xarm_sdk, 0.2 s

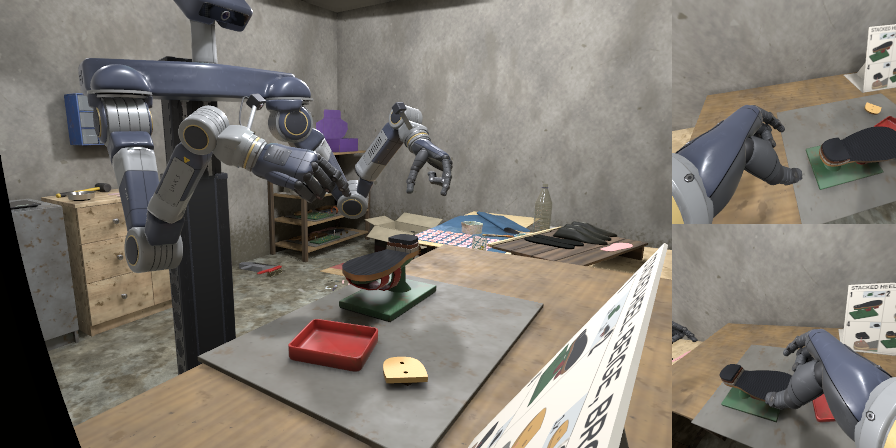R 510 42 249, -7 72 -69, 95 25 17, 45, tips 15 6 125, 16 88 126, 6 43 74, -10 40 66, -21 39 60. L 451 365 224, 22 -51 -84, -92 -39 0, 45, tips 15 -6 125, 15 -88 126, 6 -43 74, -10 -40 66, -21 -39 60. Base. Camera 1175 -406 361, -80 56 -21, 58 82 -1
right.set_servo_cartesian([510.1, 42.4, 249.1, 166.3, -44.8, 114.6])
right.set_gripper_position(396)
right.move_thumb(15.4, 5.8, 125.2)
right.move_index(15.5, 87.5, 126.1)
right.move_middle(6.4, 43.4, 74.0)
right.move_ring(-9.9, 39.8, 65.7)
right.move_little(-21.4, 38.9, 59.6)
left.set_servo_cartesian([451.1, 365.2, 223.5, -179.7, -33.4, -67.4])
left.set_gripper_position(395)
left.move_thumb(15.2, -5.8, 125.2)
left.move_index(15.3, -87.5, 126.1)
left.move_middle(6.5, -43.3, 74.0)
left.move_ring(-10.0, -39.9, 65.8)
left.move_little(-21.4, -38.8, 59.6)
base.move(0.0, 0.0, 0.0)

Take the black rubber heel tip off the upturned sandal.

right.set_servo_cartesian([499.1, 90.5, 230.9, 170.9, -43.4, 111.9])
right.set_gripper_position(442)
right.move_thumb(15.3, 1.9, 124.9)
right.move_index(15.5, 91.1, 125.8)
right.move_middle(6.5, 43.5, 74.8)
right.move_ring(-9.9, 39.9, 65.7)
right.move_little(-21.1, 38.9, 60.4)
left.set_servo_cartesian([462.6, 341.6, 197.0, -180.1, -29.4, -71.2])
left.set_gripper_position(447)
left.move_thumb(15.3, -1.9, 124.9)
left.move_index(15.5, -91.1, 125.8)
left.move_middle(6.5, -43.4, 74.8)
left.move_ring(-10.2, -40.1, 66.6)
left.move_little(-21.1, -38.9, 60.4)
base.move(-0.1, 0.0, 0.0)
